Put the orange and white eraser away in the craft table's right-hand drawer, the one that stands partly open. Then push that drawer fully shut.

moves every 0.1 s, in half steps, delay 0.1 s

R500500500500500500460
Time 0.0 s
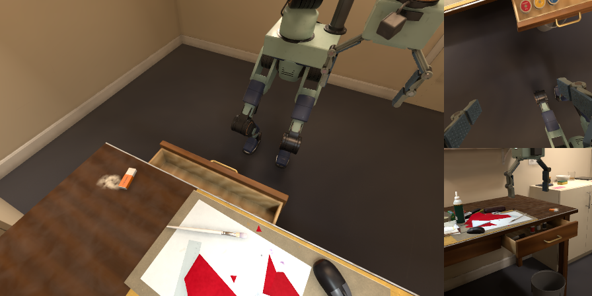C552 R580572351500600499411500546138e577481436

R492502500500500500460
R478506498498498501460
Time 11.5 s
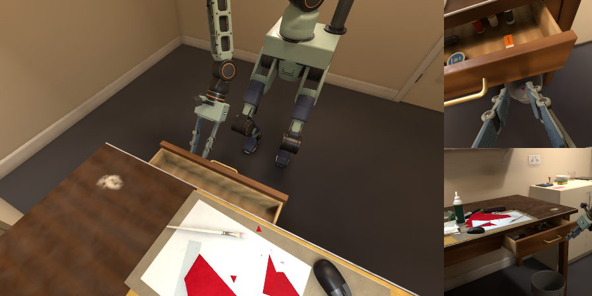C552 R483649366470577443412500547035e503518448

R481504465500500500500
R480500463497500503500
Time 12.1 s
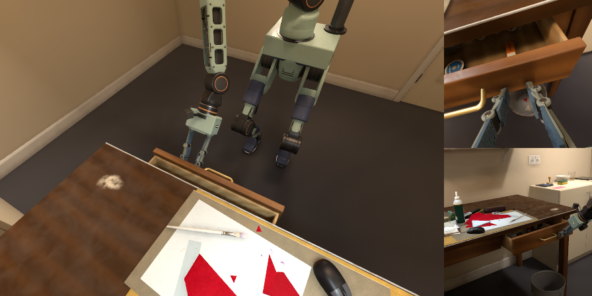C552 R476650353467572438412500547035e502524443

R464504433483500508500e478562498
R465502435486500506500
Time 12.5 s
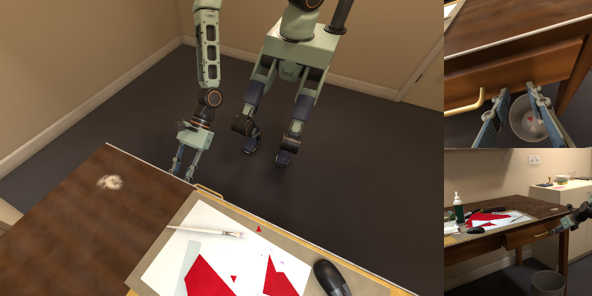C552 R468650338464563431411500546035e498536441

R471500450
R480500463
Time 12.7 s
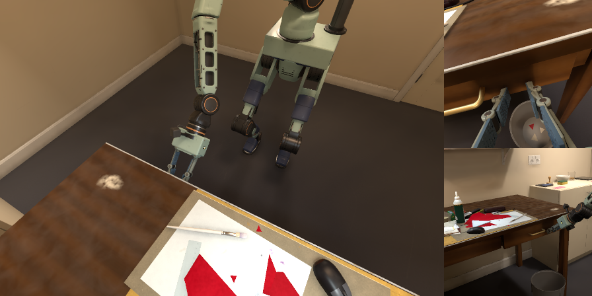C552 R465651332463561430411500546035e498541438

R487500473498502501500
R489500480
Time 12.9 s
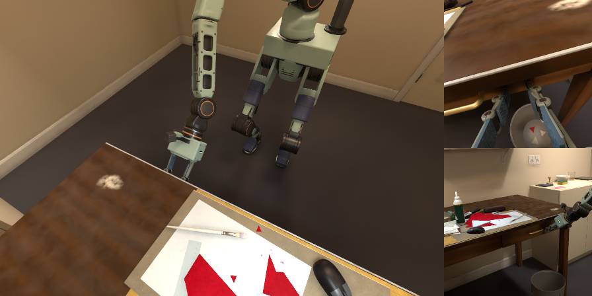C552 R463651328463561430411500546035e500543435

R491500483
R493500489500500500500
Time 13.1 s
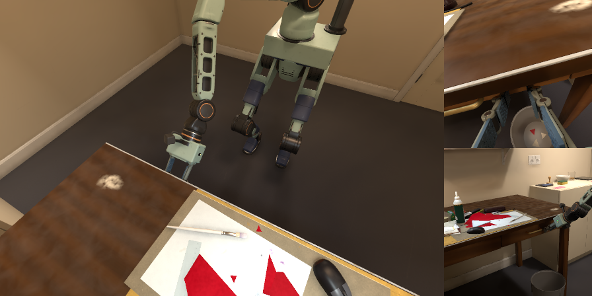C552 R462651327463560429411500546035e500544434

hold
hold
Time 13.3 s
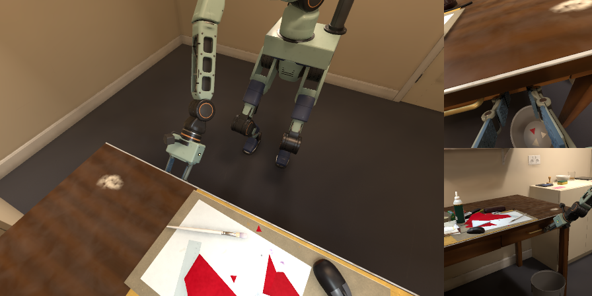C552 R462650327463561430411500546035e500543434

R499494502
R506486516
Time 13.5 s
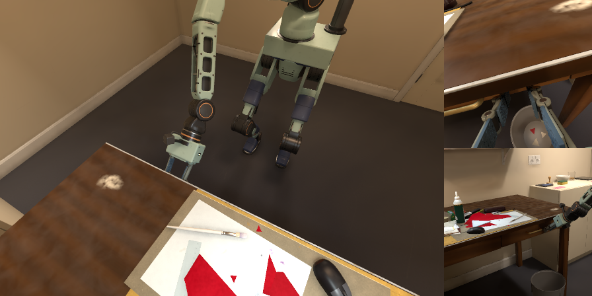C552 R462650327463561430411500546035e500543434

R522478540
R534472560
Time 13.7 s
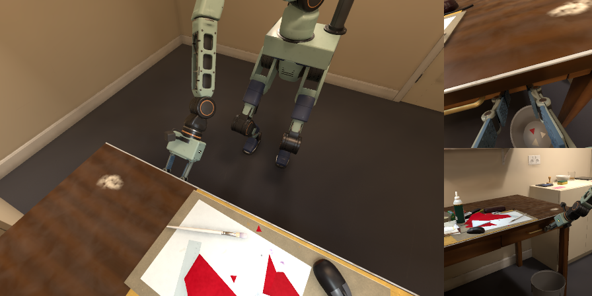C552 R463648330463560429412500547035e500541435

R536468569e488452553
R535468565
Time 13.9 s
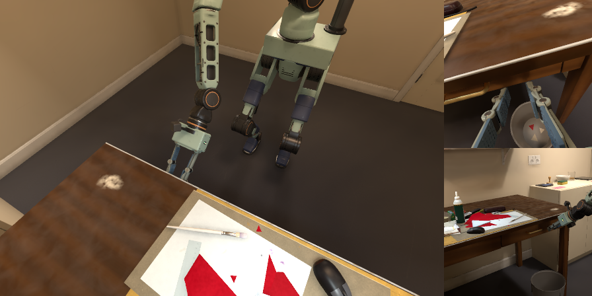C552 R468644339462560429412500547035e498534442

R529476550
R519484533
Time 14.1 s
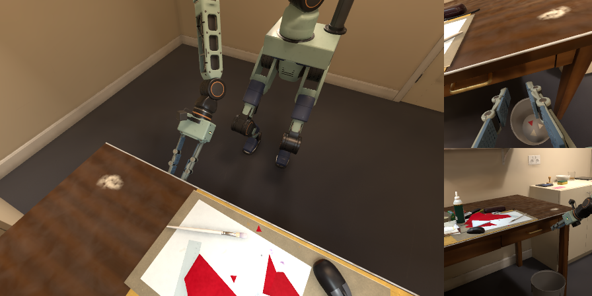C552 R471642344463560430412500547035e498531445

R509494517
hold
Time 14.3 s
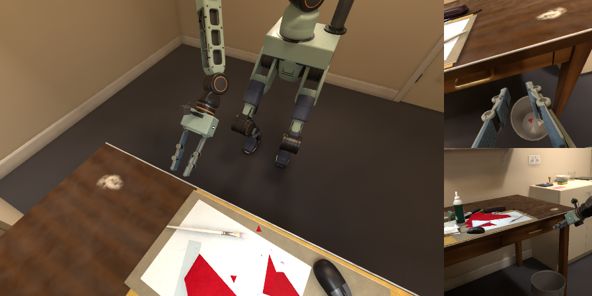C552 R472640347463560430412500547035e498528448

hold
hold
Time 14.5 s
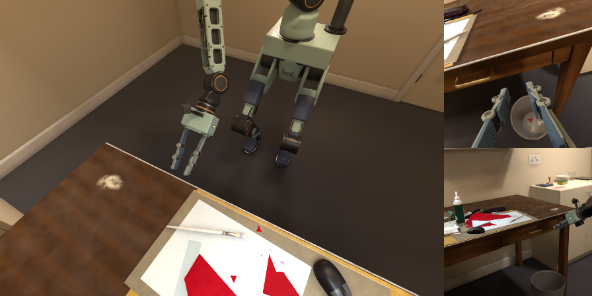C552 R472641347463560430412500547035e498528448

hold
hold
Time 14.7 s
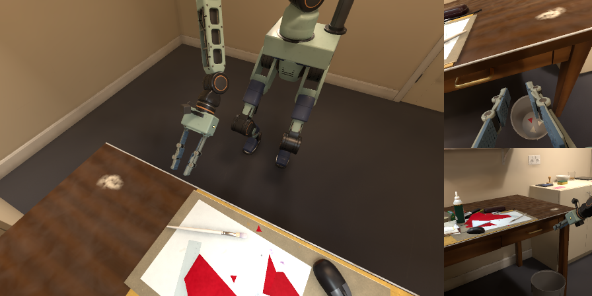C552 R472641347463560430412500547035e498528448

hold
hold
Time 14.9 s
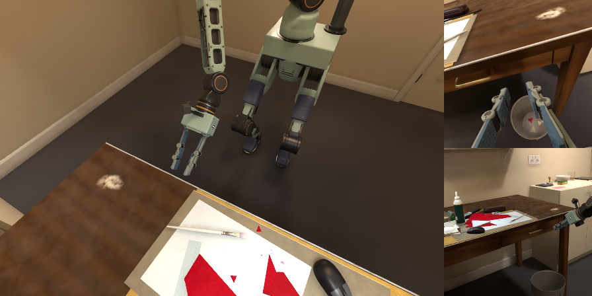C552 R472641347463560430412500547035e498528448

hold
hold
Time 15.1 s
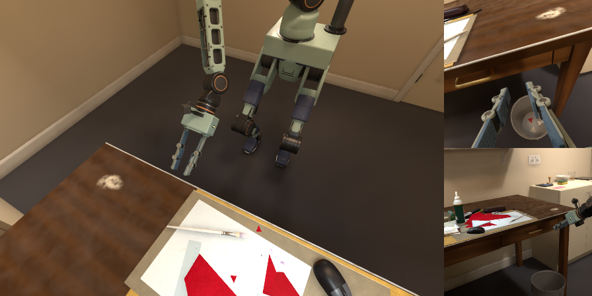C552 R472641347463560430412500547035e498528448

done
